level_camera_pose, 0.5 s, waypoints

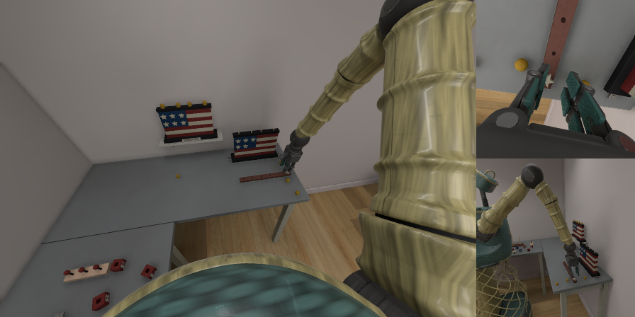R 275 663 626, -3 99 15, -17 -15 97, 31. Base. Head -12 44. Camera 727, 0 69 72, 100 0 0
R569666406497599515483485597031 B500500500 E500500

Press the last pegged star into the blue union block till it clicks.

R573669405500600499482501598031 B500500499
